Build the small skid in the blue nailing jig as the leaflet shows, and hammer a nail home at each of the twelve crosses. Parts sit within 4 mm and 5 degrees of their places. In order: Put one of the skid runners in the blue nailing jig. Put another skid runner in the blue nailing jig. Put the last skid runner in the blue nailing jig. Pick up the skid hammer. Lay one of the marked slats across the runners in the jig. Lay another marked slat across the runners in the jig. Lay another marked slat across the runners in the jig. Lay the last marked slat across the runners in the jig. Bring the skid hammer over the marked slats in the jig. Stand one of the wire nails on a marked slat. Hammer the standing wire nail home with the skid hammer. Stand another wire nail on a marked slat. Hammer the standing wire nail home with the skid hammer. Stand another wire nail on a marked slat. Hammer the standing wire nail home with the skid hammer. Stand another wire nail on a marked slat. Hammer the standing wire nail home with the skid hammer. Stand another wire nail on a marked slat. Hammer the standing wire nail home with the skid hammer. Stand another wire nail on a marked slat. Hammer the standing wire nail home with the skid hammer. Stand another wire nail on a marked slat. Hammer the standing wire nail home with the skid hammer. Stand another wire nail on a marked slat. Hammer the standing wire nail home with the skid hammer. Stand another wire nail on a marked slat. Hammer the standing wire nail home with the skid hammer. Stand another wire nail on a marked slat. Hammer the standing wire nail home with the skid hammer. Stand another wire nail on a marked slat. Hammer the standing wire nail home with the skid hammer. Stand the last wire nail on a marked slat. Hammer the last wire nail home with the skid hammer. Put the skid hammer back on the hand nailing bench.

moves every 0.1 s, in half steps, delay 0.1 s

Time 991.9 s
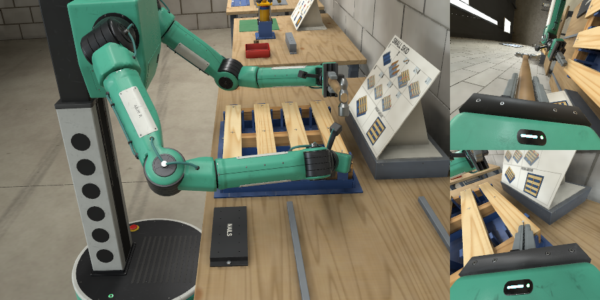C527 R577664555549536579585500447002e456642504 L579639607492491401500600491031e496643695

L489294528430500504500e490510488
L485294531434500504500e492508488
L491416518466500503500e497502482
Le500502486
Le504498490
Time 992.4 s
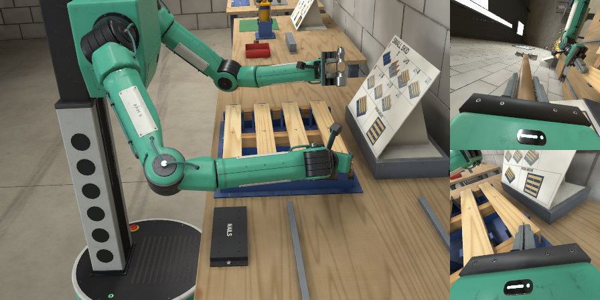C527 R577664555549536579585500447002e456642505 L578617610492468406498595468032e495644695

Le504498488
Le504498488
Le502498488
Le502498490
R498498502498500500512 L498494502e504498490
L498494500498500500500e506496494
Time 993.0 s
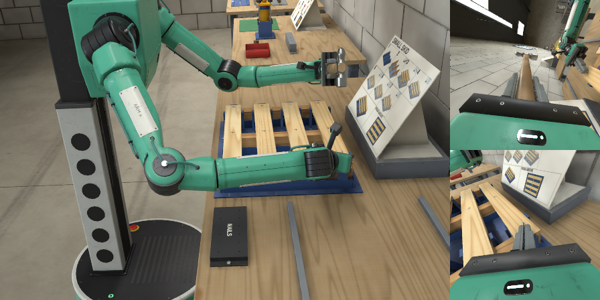C527 R577664555549536579585500448002e456642505 L578618610492468406498595468032e495644695

L498494500502500500500e506494496
L496494500502500500500e506494500
R496496498 L496494498502500500500e506494498
R485488480 L498494498502500500500e508492496
R473476461 L498494500502500498500e508492496
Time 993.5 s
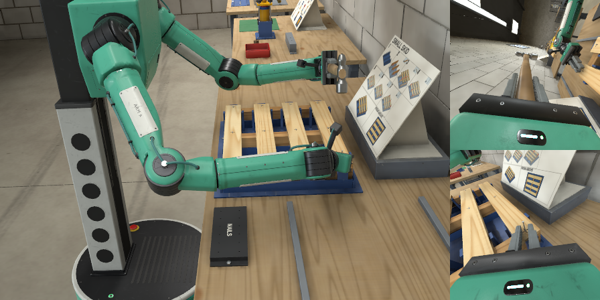C527 R576664554549537579585500448014e456641504 L578618609492475403498597476032e496643696

R454468448 L496496500502500498500e506494496
R442472446500498500500 L494494498502500500500e508494496
R438480454498494502500 L496494498502500500500e508492496
R441490464498492502500 L498520496510500500500e508490500
R441494468498494500500 L502650486548500496500e510488506
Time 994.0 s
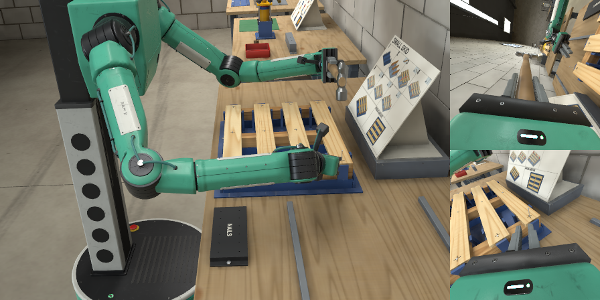C527 R563659541547538580586500449014e445636495 L578618608492484402499599484032e498641699

R441496470498494500500 L503742482572500494500e512488500
R441494470498492502500 L498558498512500500500e502500494
R441494470 L494342514448500506500e496506488
R441494468500494500500 L496468508496500500500e504494502
R439492468498492500500 L500660494554500494500e512484498
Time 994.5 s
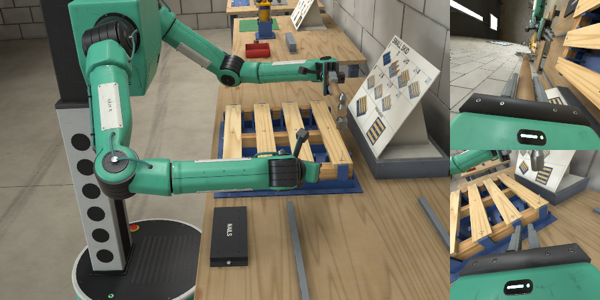C527 R548658532542539581589500454014e432631487 L579628607492494401500600494032e498641699

R443496468498492502500 L500562502516500501500e502498498
R447496472498494502500 L498322514444500504500e498504488
R463496483 L495320518448500504500e498504490
L492412512474500501500e502498488
Le498502492
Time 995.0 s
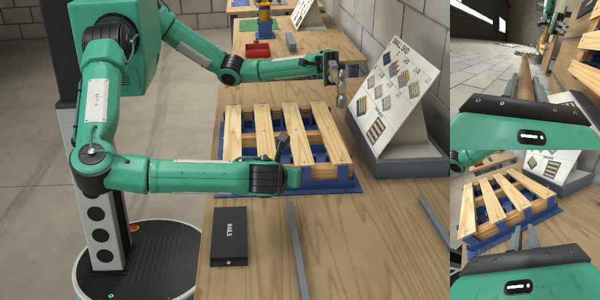C527 R535657525538541583591500458014e421623482 L579621607492487401500599487032e499640699

Le502498492
Le502500492
Le502500490
R494496500 Le500502488
hold
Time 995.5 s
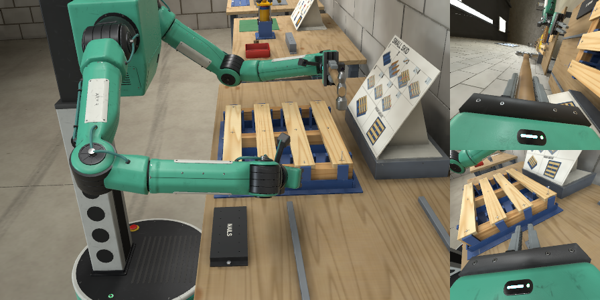C527 R536657525538541583591500458014e421624482 L579621607492488401499599488032e498641699

hold
hold
R474496489498496500500 L506488504492500502500
R447494474498494500500 L512508502500500504500
R437494466498494500500 L508638488542500499500
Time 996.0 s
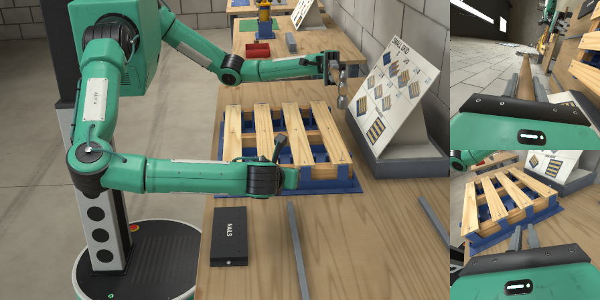C527 R532657523537542583592499460014e420622481 L580621608492487401498599487032e499640698

R439496468498494500500 L497738484572498493500
R443496470498494502500 L496558500514500500500
R441494470498492502500 L497350516452500506500e500500498
R439494468498492500500e466480495 L496470506500500500500e510488514
R437492470498494500500 L494662496558500492500e510486506
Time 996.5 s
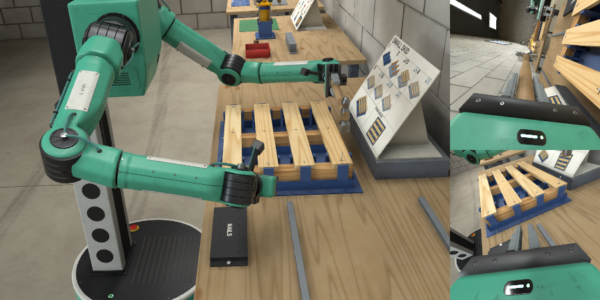C527 R516657513532544584594499465014e409612477 L581630606492495400499600495032e499640698

R441498470498494502500 L496560502518500499500e502500500
R449496470498494502500 L500318514446500506500e498502488
R465496483 L497318516450500506500e502500490
R484494499500498500500 L494410510e504496490
L496494506494500502500e502502492
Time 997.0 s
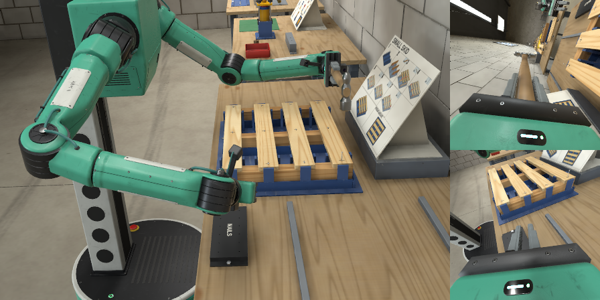C527 R504656506528545585595499469014e399609477 L580622607492488401498599489032e499639698

Le504498492
hold
R492496500
R478496491500498500500 L492488504
R465496483498496500500 L490512504498500498500
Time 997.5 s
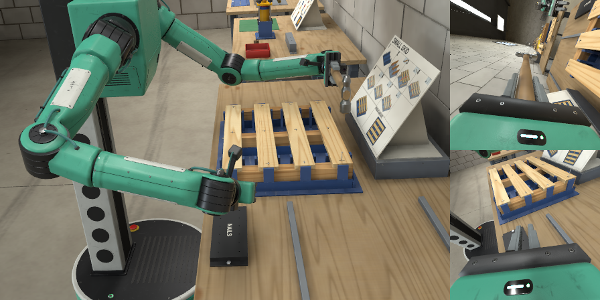C527 R503656506528545585595500469014e399609477 L580623607492490401497599490032e499639698

R474496487 L494644494540500495500
L498742490570500494500
R498498502 L500558502514500500500
L496348512460500505500e500500502
L496466506506500500500e511486518
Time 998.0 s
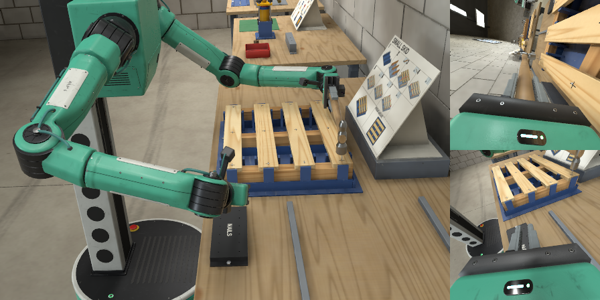C527 R499656503526546585596500471014e396610478 L580641607492503400499600504034e498641697

L498656498558500494500e514482506
L498558504518500501500e502498500
L498346510454500506500e498504494
L498470504500500500500e504494504
L498658498554500492500e510486500
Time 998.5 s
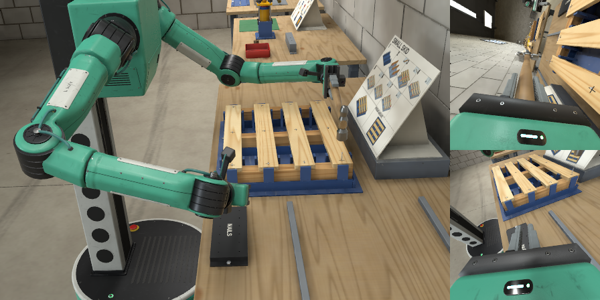C527 R500656503526546585596500471014e396610478 L580633607492499400498600500033e498641699

L496556506516500499500e500498500
L498320514446500506500e496504492
L496316514450500504500e502500492
L494410508476500501500
hold
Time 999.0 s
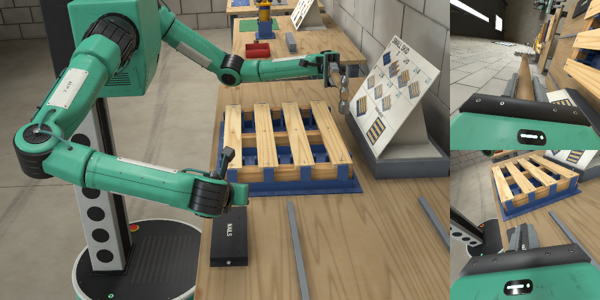C527 R499656503526546585596499471014e396610478 L579623608492490401498600491032e499640698

hold
L498496502494502500500
L496494502492502500500
hold
L498492500492498500500
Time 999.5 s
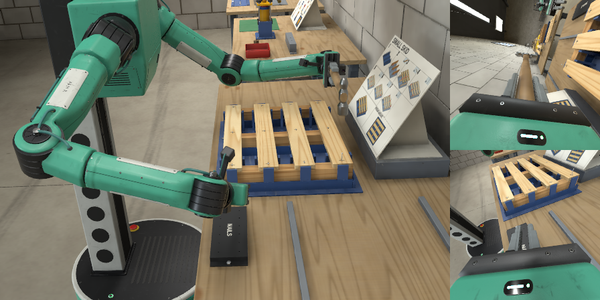C527 R499656503526546585596499471014e396610478 L580624608491491401497600491032e499640698

L500576496518498497500
L500726488566500494500e510488504
L500672496548500496500e508490504
L498402510464500503500
L494376508462500503500
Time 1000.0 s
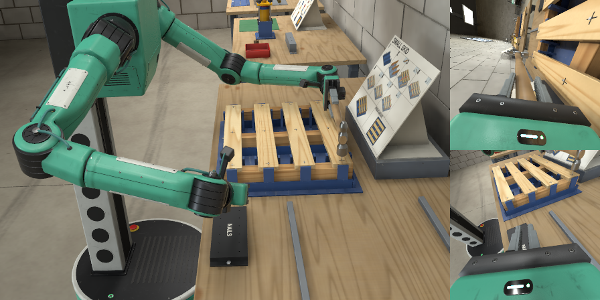C527 R499656504526546585596499471014e396610478 L580648606492512401500599512035e500639699

L496590500534500495500
L498638500542500497500
L500406510468500505500e502498500
L498376510466500505500e502496506
L496590500536500495500
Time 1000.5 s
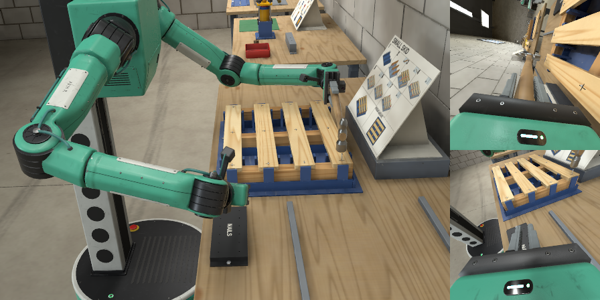C527 R500656503526546585596500471014e396610478 L580636607492500400498600500033e498641698

L496640500542500495500
L498406508468500503500
L498292512440500508500e500502496
L494356512462500503500e506494500
L494458508492500500500e504496496
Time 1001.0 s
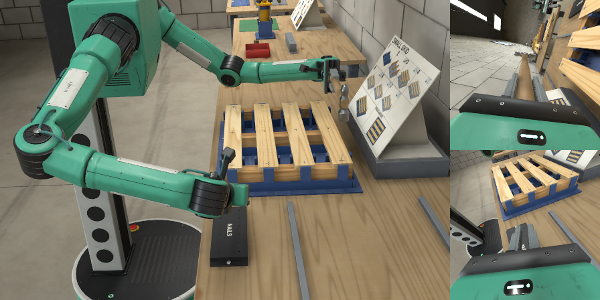C527 R499656503526546585596500471014e396610478 L580625607492489401498599489032e498641698

L498498504502500500500
L500494502496500500500
L498494502492500500500
L496494502490500500500
hold
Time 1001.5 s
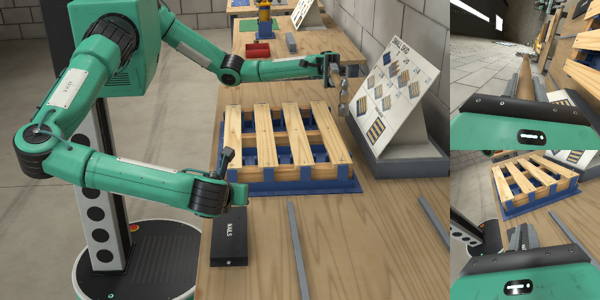C527 R499656503526546585596499471014e396610478 L580624608492491401498600491032e499640698

hold
R498498502 L496494502492500500500
hold
L500494498
L502518494502500500500
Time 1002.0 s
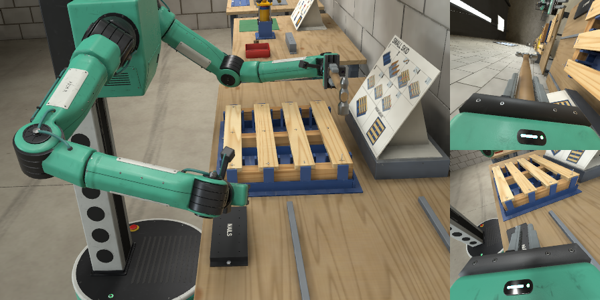C527 R499656503526546585596499471014e396610478 L580625607492489401498599489032e498641698

L502648488542500497500
L500742492572500492500e510486504
L496554504512500500500e504496506
L496344512454500508500e498502500
L496464502500500500500e506492506
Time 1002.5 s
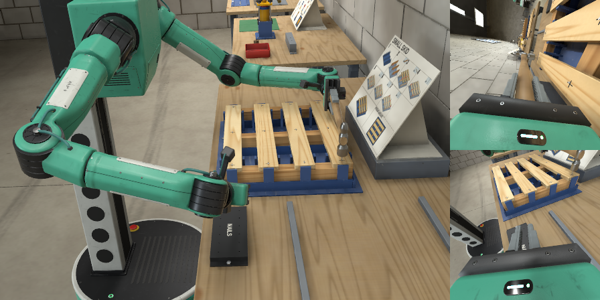C527 R499656504526546585596500471014e396610478 L580643606492503400498600504034e499640697

L496654496554500492500e512486500
L496556504516500499500e502500502
L498340512454500504500e498504496
L498468504498500500500e504494504
L496656498554500492500e510486498
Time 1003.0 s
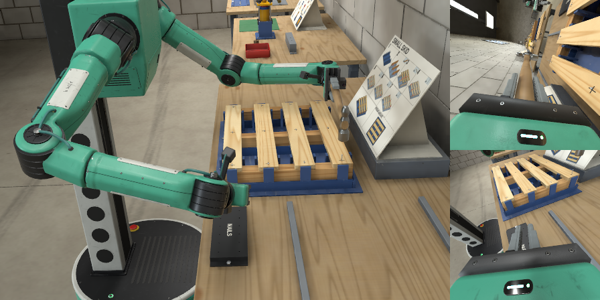C527 R500656503526546585596500471014e396610478 L580634606492498400499600498033e499640698

L496556504516500499500
L498318512450500506500
L496314514454500506500
L494410510
L496494506
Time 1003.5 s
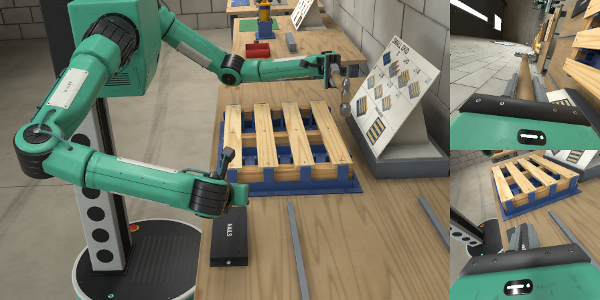C527 R499656503526546585596499471014e396610478 L580624607492492401498600492032e499640697

L500498504494500500500
L498496502
L496494500492500500500
L494492502490500500500
L494494502
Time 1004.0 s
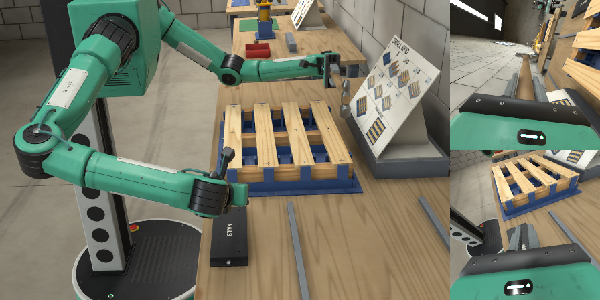C527 R499656503526546585596499471014e396610478 L580625607492492401498600492032e499640697

L492522500500500500500
L496650494542500495500e506492512
L500742494572500494500e512484508
L500552504512500500500
L494348508454500506500
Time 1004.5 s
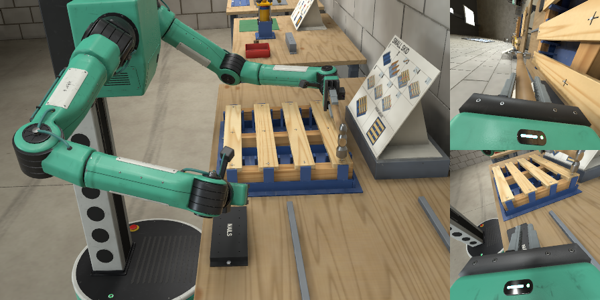C527 R499656504526546585596499471014e396610478 L579653606492516402500599516041e499639698

L496464502502500500500
L498654498558500494500e516478507
L498556506518500499500e506492510
L500342512454500504500
L498470504498500500500
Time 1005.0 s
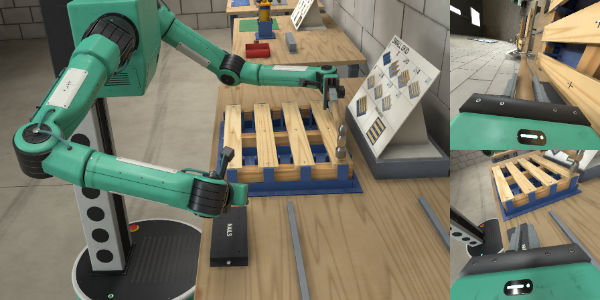C527 R499656504526546585596500471014e396610478 L579643606492507401499600507034e499640698

L498656498552500494500
L496556504514500502500e504496504
L496318510444500506500
L496312514448500504500
L494410512474502501500
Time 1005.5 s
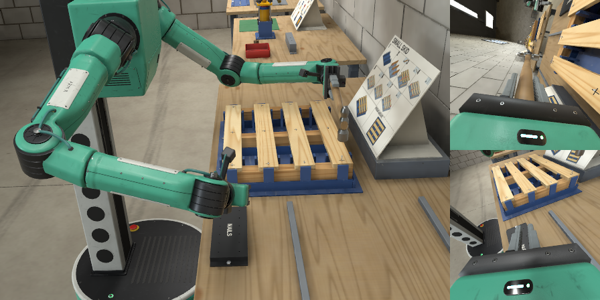C527 R500656503526546585596500471014e396610478 L580629606492494400498600495032e499641698

L494492506
hold
hold
L498494504494498498500
L500518504502498496500
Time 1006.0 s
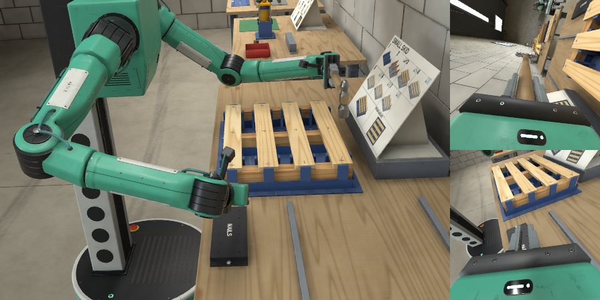C527 R499656503526546585596499471014e396610478 L579625607491492401498600492032e499640698

L502652496542500493500
L500742494570500492500
L498552502512500500500e504496504
L496344510456500508500e502496508
L498462504502500500500e508488512
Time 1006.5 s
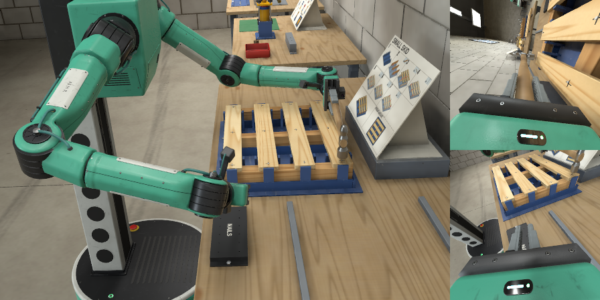C527 R499656503526546585596500471014e396610478 L580644606492506400501600506035e499640697

L496654496558500492500e512484500
L496554504518500499500
L498338512454500506500
L498468504500500500500
L496656496556500492500
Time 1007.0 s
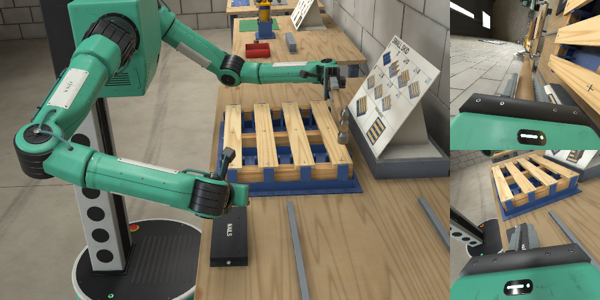C527 R500656503526546585596500471014e396610478 L580634606492501400500600501033e499641698

L496556504516500499500e504494506
L498318512448500506500
L496310514452500506500
L494410510478500501500
hold
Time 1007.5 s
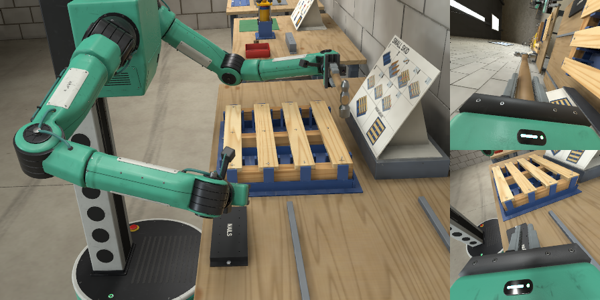C527 R499656503526546585596499471014e396609478 L579624607492494401500600494032e499640698

L500496504494500500500
hold
hold
L496494500
L496520498502500502500
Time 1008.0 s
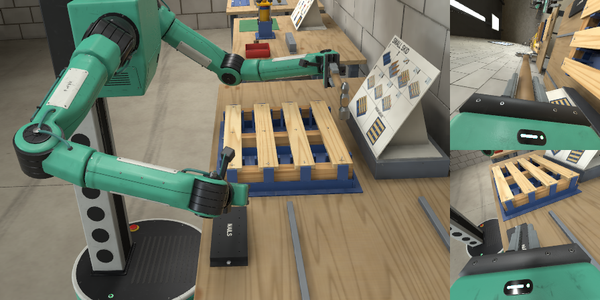C527 R499656503526546585596499471014e396609478 L580625607492495400499600495032e499640699

L498650490544500498500
L500742490572500494500e510488498
L498554502512500500500e502498500
L496348510458500507500e498502502
L498462502504500500500e508488508
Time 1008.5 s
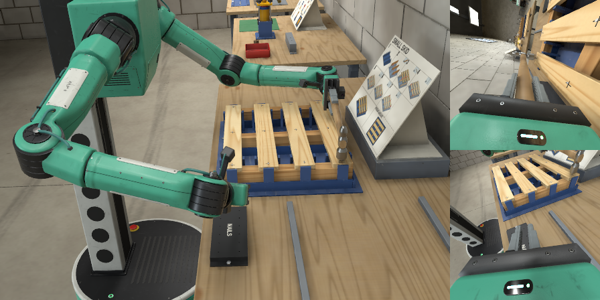C527 R499656504526546585596500471014e396610478 L580644606492508401499600508034e499640698

L496654496558500492500e512482500
L496554506516500499500e502498502
L498342512454500506500e498504498
L498468506500500500500e506494506
L496654496554500492500e512486496
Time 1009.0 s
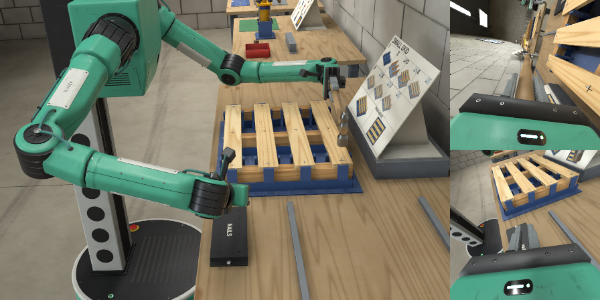C527 R500656503526546585596500471014e396610478 L580634606492504400499600504033e499640699

L496556504514500500500e502500498
L498318512444500506500e498504494
L499312516450500506500
L494410512
hold
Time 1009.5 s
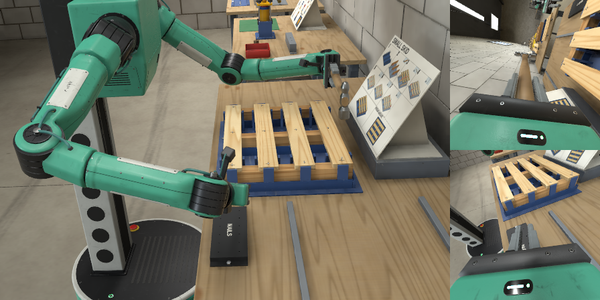C527 R499656503526546585596499471014e396609478 L579625606492495400498600495032e499639699

L500494502494500500500
hold
L496494502
hold
L498494504
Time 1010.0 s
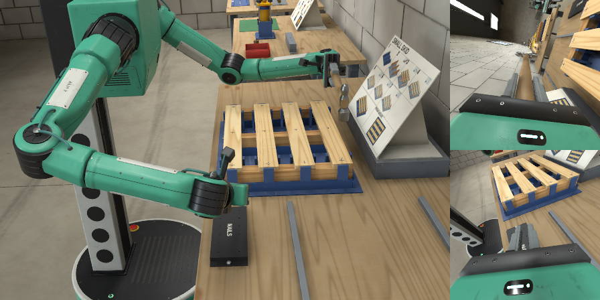C527 R499656503526546585596499471014e396610478 L579625607492496400498600496032e499639699

L500520504502500500500
L500650494542500495500
L498742490572500492500
L496550500512500500500e502500498
L496346512456500508500e498502504
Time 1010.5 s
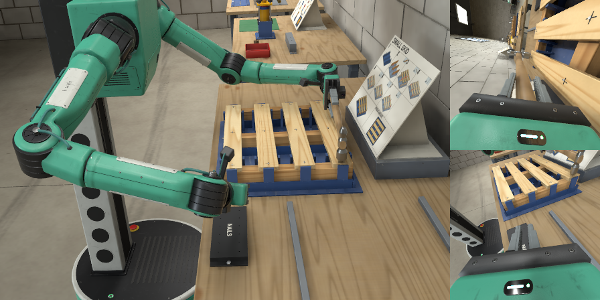C527 R499656504526546585596499471014e396610478 L579653605492521403501598521043e500639698

L498464504502500500500e508490510
L496654494558500492500e512482500
L498552504516500499500e500496502
L500340514454500506500e498502500
L498468506500500500500e504494506
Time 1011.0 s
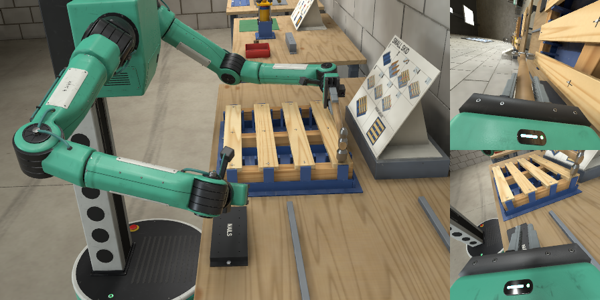C527 R499656503526546585596500471014e396610478 L580643606492511401500599511034e500639699

L496654496556500492500e510484498
L496552504514500502500
L496318512446500506500e496506496
L497312518448500504500
L494410512
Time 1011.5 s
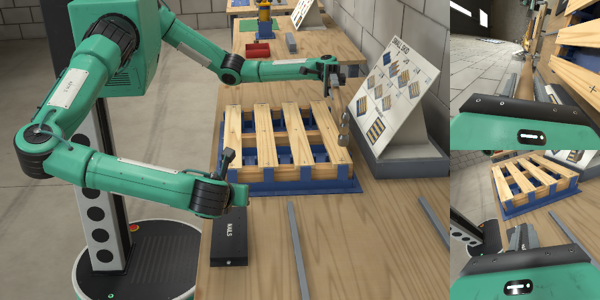C527 R500656503526546585596500471014e396610478 L580629606492500400499600500032e499640699

L496492506494500502500
hold
L498496502494500500500
L496494502492500498500
L494518500500500496500
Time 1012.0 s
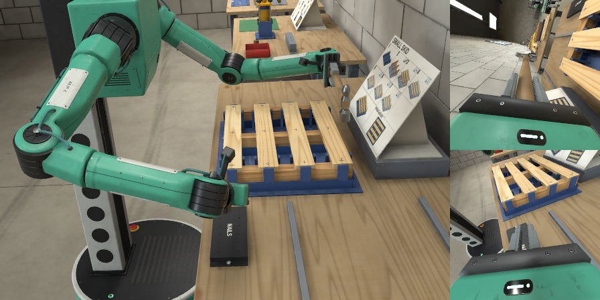C527 R499656503526546585596499471014e396610478 L580625607492497400498600497032e499639699

L496650490542500493500
L500742490570500494500e508490496
L498554502512500500500e504496500
L496346512456500506500e498502502
L498464504504500500500e508490508
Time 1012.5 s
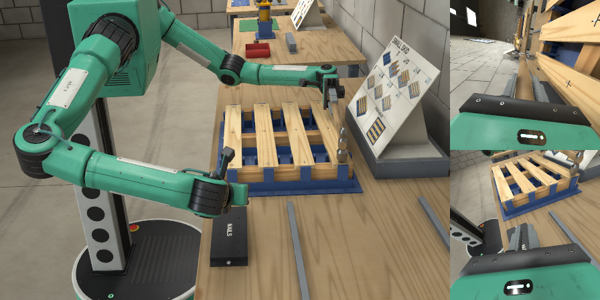C527 R499656503526546585596500471014e396610478 L579644606492510401501599510034e499640698

L498654496556500494500e512484498
L498552504516500499500e502498500
L498342512454500504500e498502498
L498468504500500500500e504492506
L496656496556500494500e512484496
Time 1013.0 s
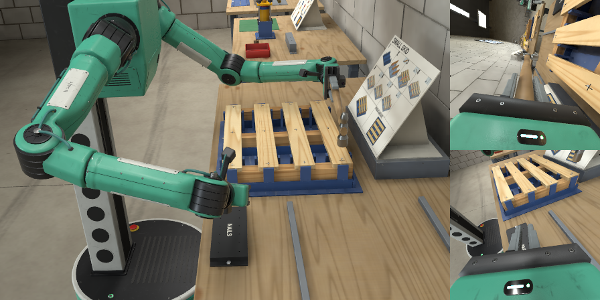C527 R500656503526546585596500471014e396610478 L580634606492505400501600505033e499640699

L496554504516500501500
L498314514444500506500e496504496
L497310518450500504500
L494408512476500499500
L496494506
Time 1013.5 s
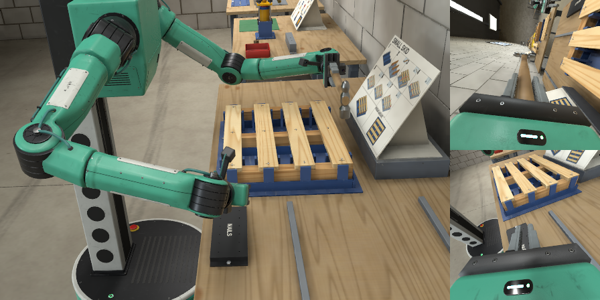C527 R499656503526546585596499471014e396609478 L579624607492496400500600496032e500639699

hold
hold
hold
L494518498502500500500
L496650486542500497500
